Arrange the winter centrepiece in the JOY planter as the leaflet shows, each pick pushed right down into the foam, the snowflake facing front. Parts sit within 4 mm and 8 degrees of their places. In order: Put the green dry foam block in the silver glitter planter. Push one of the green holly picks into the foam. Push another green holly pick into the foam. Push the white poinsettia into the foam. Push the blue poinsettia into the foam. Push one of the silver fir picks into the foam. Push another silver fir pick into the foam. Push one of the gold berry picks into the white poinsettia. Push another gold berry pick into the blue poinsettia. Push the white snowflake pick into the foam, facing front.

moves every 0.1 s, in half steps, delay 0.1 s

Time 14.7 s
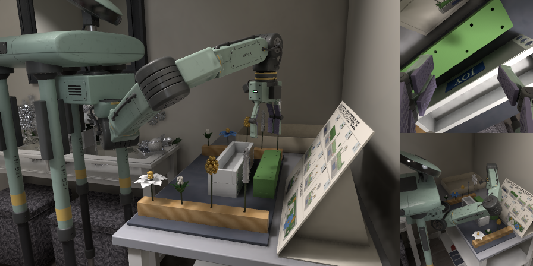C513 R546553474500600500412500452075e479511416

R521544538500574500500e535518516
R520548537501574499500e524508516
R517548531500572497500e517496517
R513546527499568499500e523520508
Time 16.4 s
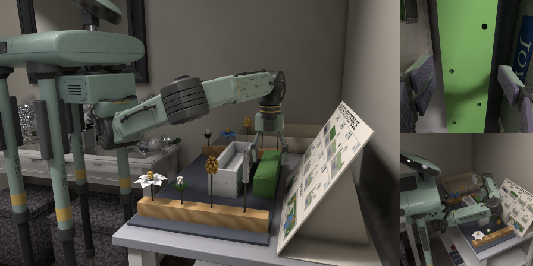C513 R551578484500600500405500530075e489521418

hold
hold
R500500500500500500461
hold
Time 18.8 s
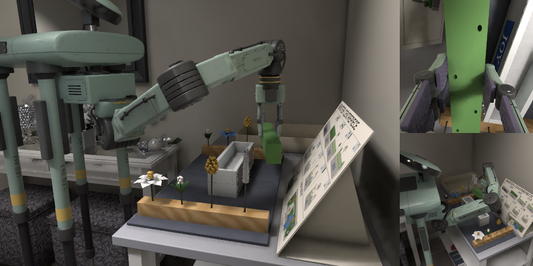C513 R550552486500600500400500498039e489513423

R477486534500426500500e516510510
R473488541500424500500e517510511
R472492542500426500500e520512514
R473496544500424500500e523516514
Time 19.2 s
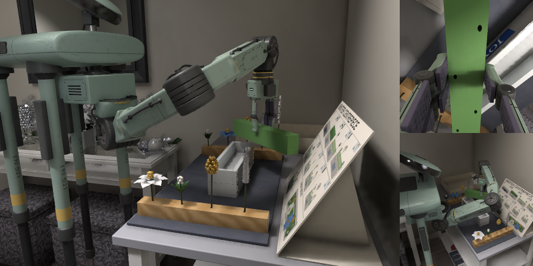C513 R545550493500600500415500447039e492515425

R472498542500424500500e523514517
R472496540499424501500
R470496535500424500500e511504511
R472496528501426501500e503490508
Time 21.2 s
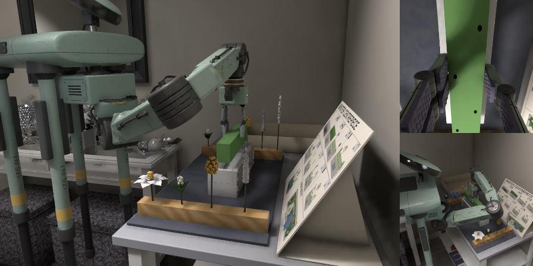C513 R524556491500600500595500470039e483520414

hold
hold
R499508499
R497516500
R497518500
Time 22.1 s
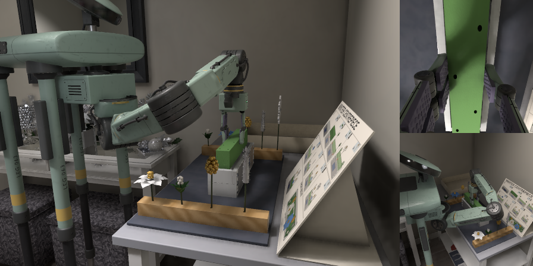C513 R523561491500600500595500470039e484524413

R500534500
R500534500
R500530500
R500518500
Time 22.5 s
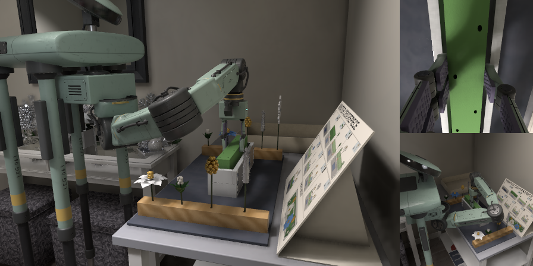C513 R523568491500600500595500469039e484528412

Re497496500
hold
hold
R500502500500500500527
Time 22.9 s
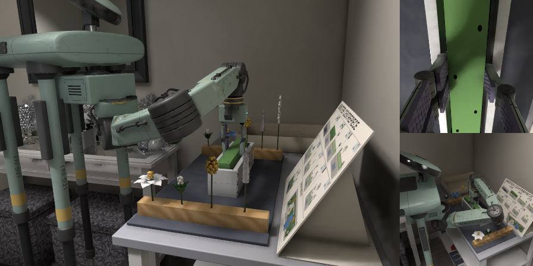C513 R523569491500600500595500470039e484527412

hold
hold
hold
hold
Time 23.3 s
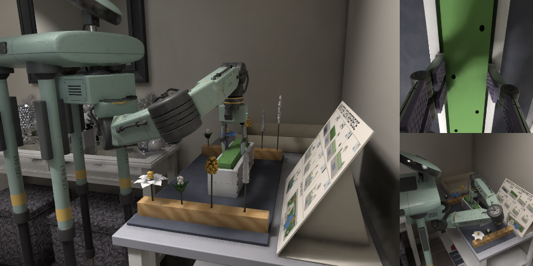C513 R523569491500600500595500469052e484527412

hold
hold
hold
R500480500500500500466
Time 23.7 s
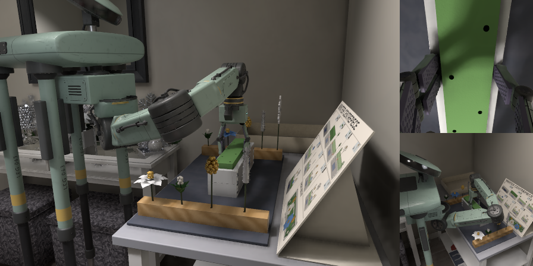C513 R523569491500600500595500470066e484527412

R499458504
R490450533
R480454565
R473472589e542454557
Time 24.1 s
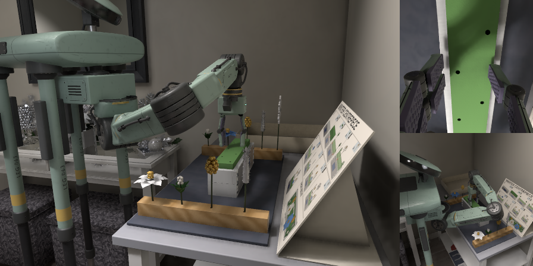C513 R521561497500600500595500470045e487522417

R469486602e547454566
R468496606e548460573
R468496606500500500500
R469496608e557486588
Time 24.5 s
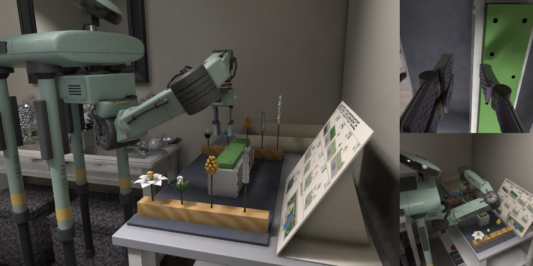C513 R515558519500600499595499470032e497513432

R468496609501500499500e561502595
R468498606
R468498606501500499500e545500602
R469498602e543510605
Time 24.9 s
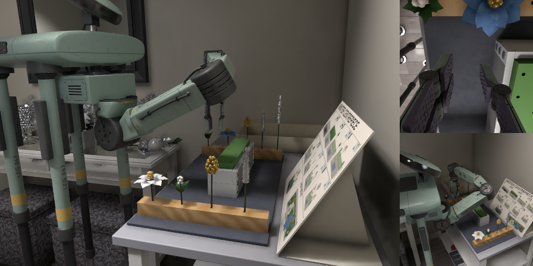C513 R508558541501600499595499469032e508512453

R470500598501500499500
R477504574
R483506551
R493506527
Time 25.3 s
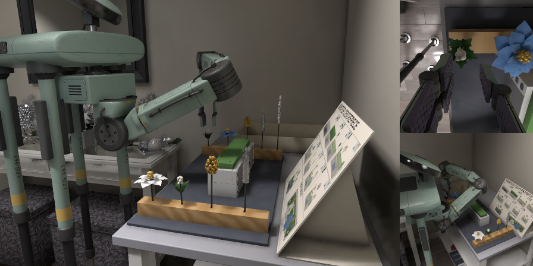C513 R503558557502600499595498469032e513512470

hold
hold
hold
R500514500
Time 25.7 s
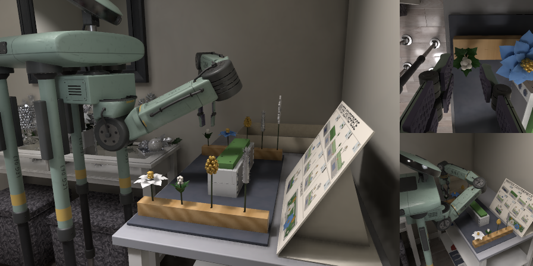C513 R503559558502600499595498469032e513512470

R500530500
R501538499
R501534499
R500522500
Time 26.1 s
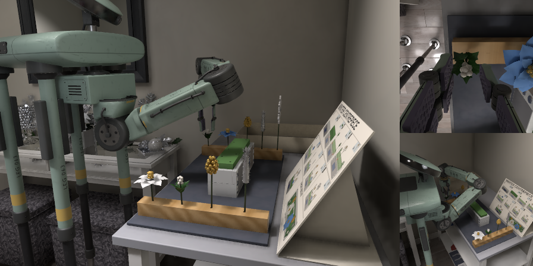C513 R503565558502600499595498469032e514515470

hold
hold
R499500499500500500474
hold
R500500500
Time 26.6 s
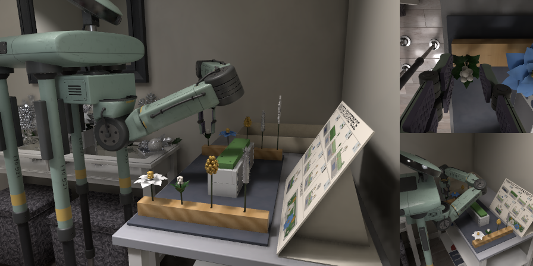C513 R503566558502600499595498469029e515516470

hold
hold
hold
hold
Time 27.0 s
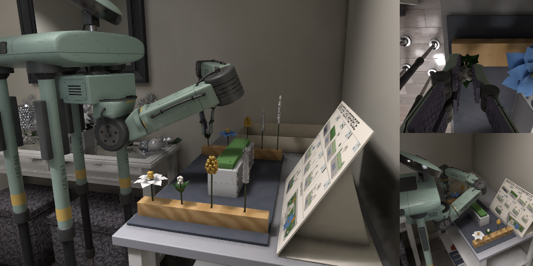C513 R503566558502600499595498469012e515516470

hold
hold
hold
R500482500
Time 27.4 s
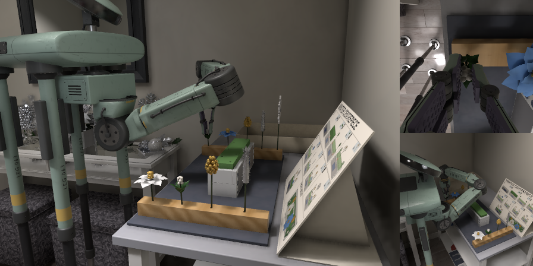C513 R503566558502600499595498469012e515516470

R500460500e492478500
R500442500e487470501
R503432497e486470500
R514422486e484472493
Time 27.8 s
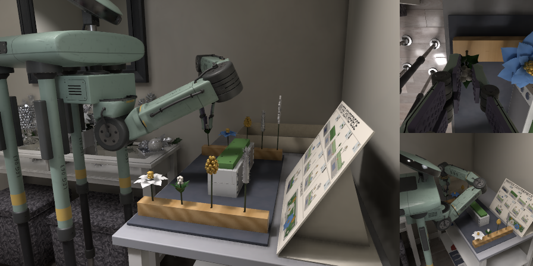C513 R503558558502600500595498469012e512511470

R527422473e484476482
R547438453e489490463
R561464439e493506451
R572480431500500503500e494514443
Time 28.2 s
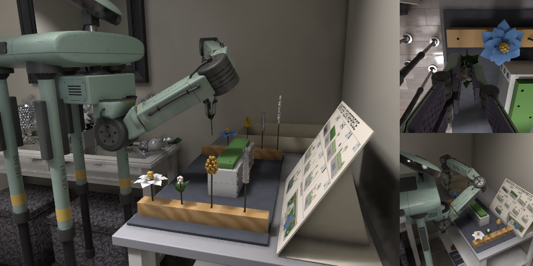C513 R510543551502600500595498469012e510508463

R572486428e493516445
R572486428e491516449
R571488429e490516453
R569490431e491514460
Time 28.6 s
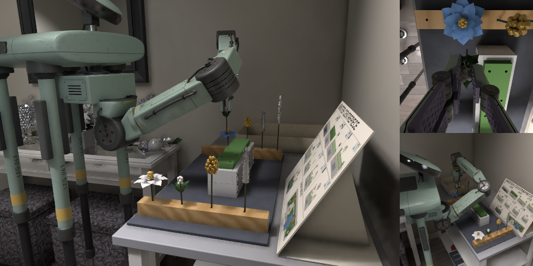C513 R525540536500600500595500470012e508512452

R564492436e493512467
R552498450500500500500e494510475
R535504467
R517504483
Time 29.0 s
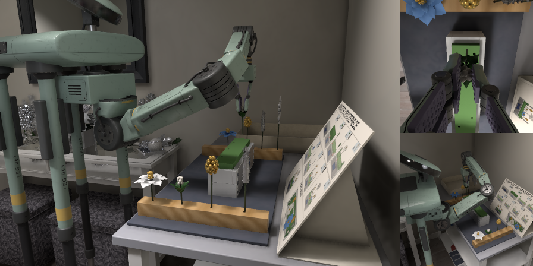C513 R537539524500600501595501470012e507514447

hold
hold
hold
hold
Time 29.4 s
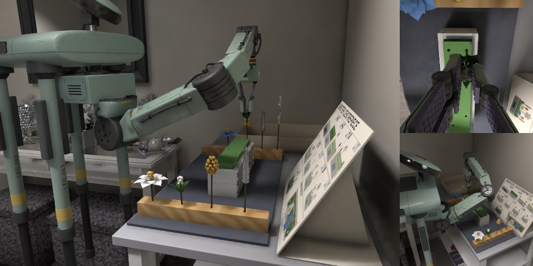C513 R538539523500600500595500470012e507515446

hold
R497508494500500503500e494498492
R497514489e490496484
R499514490501500501500e487492484
R499512496e489490489
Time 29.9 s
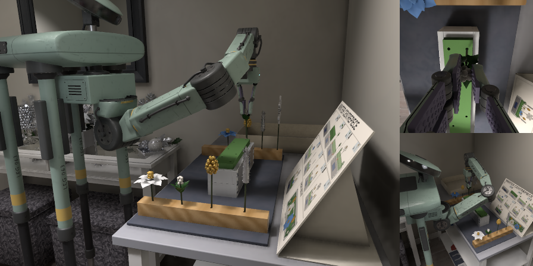C513 R538541521499600500595501470012e505514444

R499512499e494496494
R500516500e500504494
R500526500e503512494
R500536500e503516492
